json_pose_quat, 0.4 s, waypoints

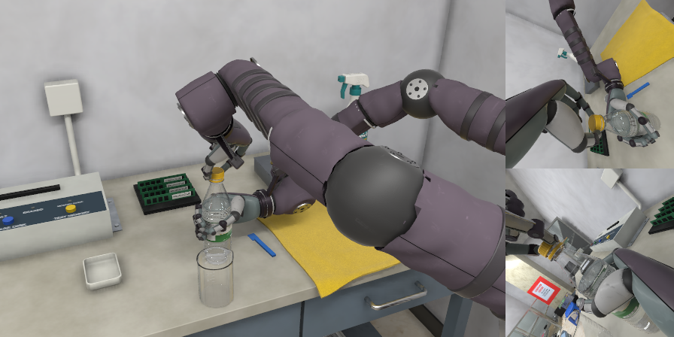R 743 -47 112, 6 100 0, 100 -6 1, 6, tips 15 21 142, 20 47 137, 4 38 135, -12 45 135, -28 61 121. L 737 -97 215, 47 -18 -87, 34 94 -1, 12, tips 13 -21 139, 15 -60 139, 7 -35 69, -9 -34 61, -23 -34 55. Camera 330 684 682, 34 -82 -46, -92 -39 0
{"right": {"position": [0.743, -0.047, 0.112], "rotation": [0.481, -0.514, -0.487, -0.517], "gripper": 0.006, "thumb": [0.015, 0.021, 0.142], "index": [0.020, 0.047, 0.137], "middle": [0.004, 0.038, 0.135], "ring": [-0.012, 0.045, 0.135], "little": [-0.028, 0.061, 0.121]}, "left": {"position": [0.737, -0.097, 0.215], "rotation": [0.253, 0.165, 0.952, -0.051], "gripper": 0.012, "thumb": [0.013, -0.021, 0.139], "index": [0.015, -0.060, 0.139], "middle": [0.007, -0.035, 0.069], "ring": [-0.009, -0.034, 0.061], "little": [-0.023, -0.034, 0.055]}}

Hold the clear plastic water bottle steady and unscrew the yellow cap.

{"right": {"position": [0.744, -0.047, 0.112], "rotation": [0.482, -0.515, -0.484, -0.517], "gripper": 0.000, "thumb": [0.014, 0.035, 0.141], "index": [0.019, 0.037, 0.133], "middle": [0.004, 0.038, 0.136], "ring": [-0.012, 0.044, 0.133], "little": [-0.027, 0.059, 0.120]}, "left": {"position": [0.738, -0.098, 0.217], "rotation": [0.114, -0.191, 0.975, 0.020], "gripper": 0.000, "thumb": [0.017, -0.044, 0.133], "index": [0.018, -0.040, 0.131], "middle": [0.007, -0.036, 0.066], "ring": [-0.009, -0.035, 0.058], "little": [-0.023, -0.035, 0.054]}}
